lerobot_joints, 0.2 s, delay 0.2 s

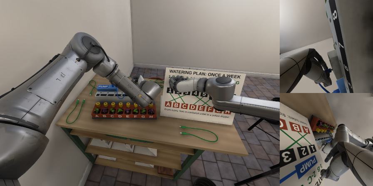R joints 64 65 -80 111 -14 -3 -5, 682 -91 231, 93 34 -16, -37 88 -30, 14, tips 15 29 134, 17 72 135, 7 47 80, -11 44 71. L joints 96 27 -124 96 42 -97 71, 722 188 132, 15 92 -36, -99 16 -2, 0, tips 18 -40 122, 20 -61 123, 7 -48 68, -11 -46 60. Torso joints 695. Base. Head 10 42. Camera 138 12 600, 73 12 -67, 17 -99 0
{"right_j1.pos": 64.0, "right_j2.pos": 65.4, "right_j3.pos": -80.3, "right_j4.pos": 111.3, "right_j5.pos": -13.7, "right_j6.pos": -3.3, "right_j7.pos": -5.3, "right_grip.pos": 14, "right_thumb_x.pos": 15.0, "right_thumb_y.pos": 29.1, "right_thumb_z.pos": 134.3, "right_index_x.pos": 16.6, "right_index_y.pos": 72.1, "right_index_z.pos": 135.5, "right_middle_x.pos": 7.0, "right_middle_y.pos": 46.5, "right_middle_z.pos": 79.8, "right_ring_x.pos": -10.7, "right_ring_y.pos": 43.7, "right_ring_z.pos": 71.4, "left_j1.pos": 96.1, "left_j2.pos": 27.1, "left_j3.pos": -124.3, "left_j4.pos": 95.9, "left_j5.pos": 41.9, "left_j6.pos": -96.7, "left_j7.pos": 71.3, "left_grip.pos": 0, "left_thumb_x.pos": 17.9, "left_thumb_y.pos": -39.6, "left_thumb_z.pos": 121.6, "left_index_x.pos": 19.5, "left_index_y.pos": -60.7, "left_index_z.pos": 122.9, "left_middle_x.pos": 6.6, "left_middle_y.pos": -48.4, "left_middle_z.pos": 67.6, "left_ring_x.pos": -11.2, "left_ring_y.pos": -46.5, "left_ring_z.pos": 60.2, "t1.pos": 694.8, "forward.pos": 0.0, "left.pos": 0.0, "turn_left.pos": 0.0, "pan.pos": 9.6, "tilt.pos": 42.0}

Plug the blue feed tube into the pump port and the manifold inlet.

{"right_j1.pos": 64.1, "right_j2.pos": 65.2, "right_j3.pos": -80.4, "right_j4.pos": 110.9, "right_j5.pos": -13.5, "right_j6.pos": -3.2, "right_j7.pos": -5.3, "right_grip.pos": 14, "right_thumb_x.pos": 15.1, "right_thumb_y.pos": 28.9, "right_thumb_z.pos": 134.0, "right_index_x.pos": 16.6, "right_index_y.pos": 71.9, "right_index_z.pos": 135.2, "right_middle_x.pos": 6.2, "right_middle_y.pos": 46.9, "right_middle_z.pos": 79.4, "right_ring_x.pos": -10.7, "right_ring_y.pos": 43.7, "right_ring_z.pos": 71.5, "left_j1.pos": 95.0, "left_j2.pos": 26.6, "left_j3.pos": -124.7, "left_j4.pos": 94.9, "left_j5.pos": 41.3, "left_j6.pos": -96.2, "left_j7.pos": 71.6, "left_grip.pos": 0, "left_thumb_x.pos": 18.9, "left_thumb_y.pos": -67.6, "left_thumb_z.pos": 105.6, "left_index_x.pos": 24.2, "left_index_y.pos": -36.6, "left_index_z.pos": 106.9, "left_middle_x.pos": 6.6, "left_middle_y.pos": -48.4, "left_middle_z.pos": 67.7, "left_ring_x.pos": -11.2, "left_ring_y.pos": -46.4, "left_ring_z.pos": 60.2, "t1.pos": 694.4, "forward.pos": 0.0, "left.pos": 0.1, "turn_left.pos": 0.0, "pan.pos": 9.5, "tilt.pos": 42.0}
